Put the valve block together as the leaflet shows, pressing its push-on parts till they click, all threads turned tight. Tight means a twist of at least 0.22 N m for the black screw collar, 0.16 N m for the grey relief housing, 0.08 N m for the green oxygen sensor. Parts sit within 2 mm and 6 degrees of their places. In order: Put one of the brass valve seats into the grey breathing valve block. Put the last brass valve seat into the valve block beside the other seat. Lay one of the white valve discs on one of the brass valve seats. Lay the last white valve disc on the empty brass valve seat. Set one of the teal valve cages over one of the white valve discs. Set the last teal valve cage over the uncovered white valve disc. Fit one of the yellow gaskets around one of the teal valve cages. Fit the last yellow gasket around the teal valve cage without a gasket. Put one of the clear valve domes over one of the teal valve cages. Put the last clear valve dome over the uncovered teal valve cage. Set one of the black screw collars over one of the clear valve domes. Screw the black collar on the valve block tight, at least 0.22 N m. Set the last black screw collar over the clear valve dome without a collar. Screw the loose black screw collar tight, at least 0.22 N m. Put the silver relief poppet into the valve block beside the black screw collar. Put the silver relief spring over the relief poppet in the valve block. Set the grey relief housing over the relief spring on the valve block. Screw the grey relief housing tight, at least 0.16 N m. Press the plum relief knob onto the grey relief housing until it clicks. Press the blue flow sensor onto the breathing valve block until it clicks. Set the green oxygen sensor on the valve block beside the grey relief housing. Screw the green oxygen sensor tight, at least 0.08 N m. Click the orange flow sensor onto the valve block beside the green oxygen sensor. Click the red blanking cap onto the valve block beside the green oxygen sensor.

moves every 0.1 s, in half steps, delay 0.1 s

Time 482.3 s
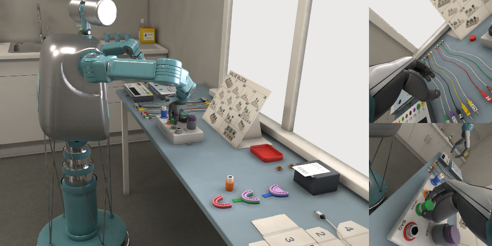C521 R490658660500600499482501598022t516529624i525566625m506565625e483577575 L453638765500600500407500464034t515478624i524428625m506429625e365604788

R500500500500548500500
R500500500500544500500e497474506
R497500499501542502500
R497502499501548502500e495552466
R499502498498568501500
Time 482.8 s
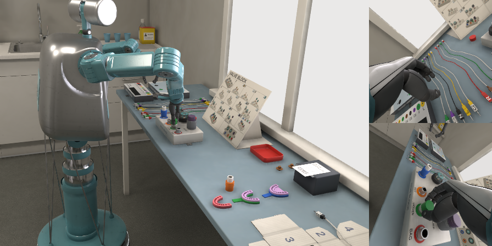C521 R490658660500600500523500597022t514529624i525566625m505565625e482574573 L453639765500600500407500464034t515478624i524428625m506429625e366604788

R500500500497586499500
R500500500499600498500
R500500500502610499500
R500500500502614499500e526538579
R500500500499614498500
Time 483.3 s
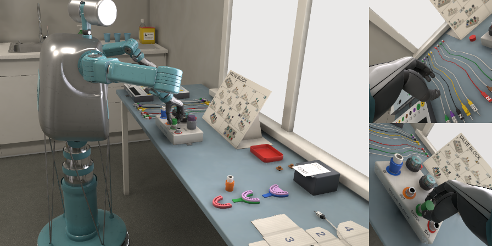C521 R490658660499600501590500544022t515528624i525566625m506565625e485589580 L453638765500600500407500464034t515478624i524428625m506429625e366604788

R501500502497612499500e520532610
R500500500498614501500e512528608
R500500500498614501500e508498608
R498500501497610499500e503468604
R500500500497576499500e499466572
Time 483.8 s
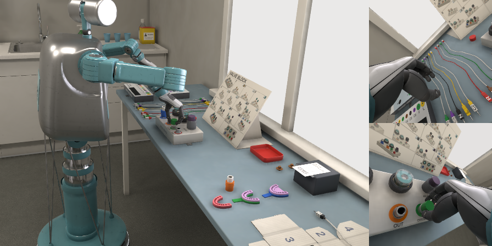C521 R489658660500600501586501448022t514528624i525565625m506565625e489591607 L453639765500600500407500464034t515478624i524428625m506429625e366605788

R500500500497534499500
Rt504520494i497490497m501492496
hold
hold
R500500500500498500500t502512497i499493498m500495498e501488502
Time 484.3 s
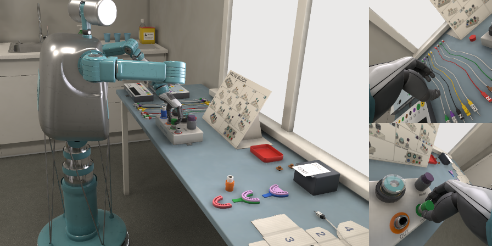C521 R489658660500600500577500436022t515528624i524566625m507565625e488589611 L453639765500600500407500464034t515478624i524428625m506429625e366604788

R500500500500494500500t500502500i500499500m499499500e501482502
R500500500500492500500t500499500i501501500m499501500e500484500
R500500500498492501500t500499500i500501500m500501500e500484500
R500500500498488501500t500498500i500502500m500502500e501486497
R500500500500478500500t500498500i500503500m500503500
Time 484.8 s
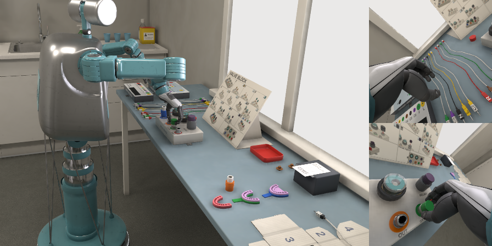C521 R489658660500600500581500442027t515526625i524568626m506567625e488585611 L453639765500600500407500464034t515478624i524428625m506429625e365604788

R502500499500446500500t500495500i500506500m500506500
R501500497501412502500i500504500
R501500497501396502500t500497500
R499500498500392500500m501501500
R500500500500392500500e486472402
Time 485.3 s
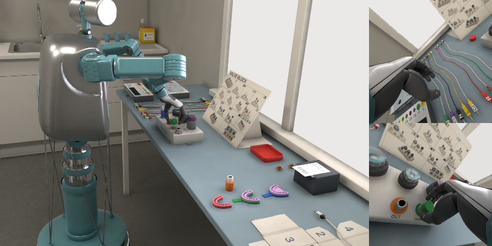C521 R490658660500600500599500511036t515521624i524572626m506573625e488580595 L453638765500600500407500464034t515478624i524428625m506429625e365604788

R500500500500390500500
R500500500501390502500e473498398
R502500499501392502500
R503500498501400502500
R501500502503408501500e493422520 Le500502500
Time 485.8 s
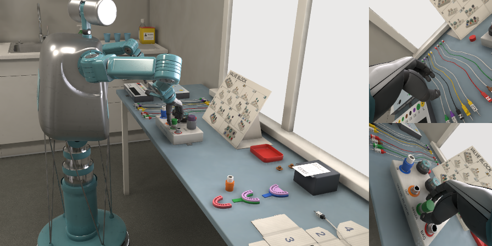C521 R489658659500600499547501588037t515521624i524572626m507573625e483574575 L453638765500600500407500464034t515478624i524428625m506429625e365604788

R501498502503426501500e497408552
R507496501502452499500e499440547
R505496502500470500500e500480521
R503500501500474500500e503514496
R501500502500474500500
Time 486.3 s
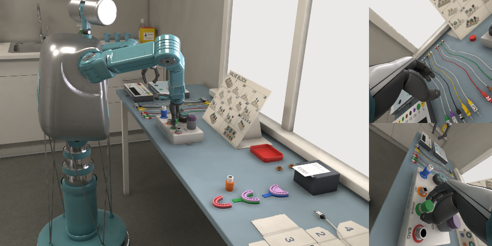C521 R490658660500600500505500600037t515521624i524572626m507573625e483563582 L453638765500600500407500464034t515478624i524428625m506429625e366605788

R499500503500474500500
R498498501500474500500
R499500498500474500500
R500502500500474500500e500548479
R501502502500452500500e503568489
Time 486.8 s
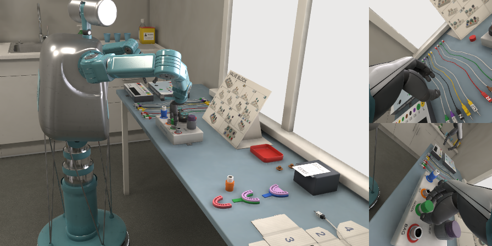C521 R490658660500600500482500598037t515521624i524572626m507573625e483576576 L453638765500600500407500464034t515478624i524428625m506429625e366605788

R502502499500424500500
R500500500500402500500
R499498503500394500500e521532575
R499500503500390500500
R498500501500390500500e516510599
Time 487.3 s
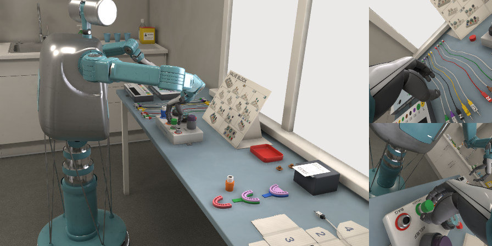C521 R490658660500600500415500553037t515521624i524572626m507573625e487588588 L453638765500600500407500464034t515478624i524428625m506429625e366604788

R498502501500390500500
R500500500499390498500e505498598
R500500500499390498500e499490592
R500500500499390498500e494484584
R500500500499390498500
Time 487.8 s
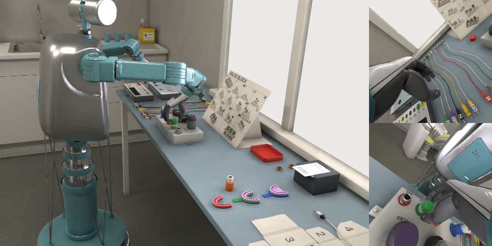C521 R490658660499600501409500459037t515521624i524572626m507573625e488588612 L453639765500600500407500464034t515478624i524428625m506429625e366605788

R500500500499392498500e490484556
R500500500499418498500
R500500500499460498500
hold
hold
